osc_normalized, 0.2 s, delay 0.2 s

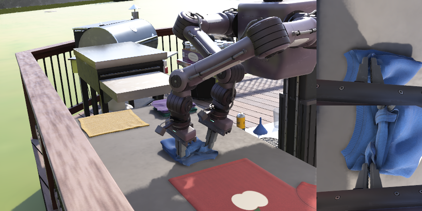R 378 63 834, 14 -25 -96, 39 -88 29, 4. L 499 73 835, -10 -26 -96, 22 -95 24, 5. Base. Camera 989 1122 1375, -35 -89 -30, -92 39 -7

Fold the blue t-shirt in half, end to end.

[0.000, -0.003, 0.001, 0.000, 0.000, 0.000, 1.00, 0.002, -0.009, 0.000, 0.000, 0.000, 0.000, 0.88, 0.000, 0.000, 0.000]
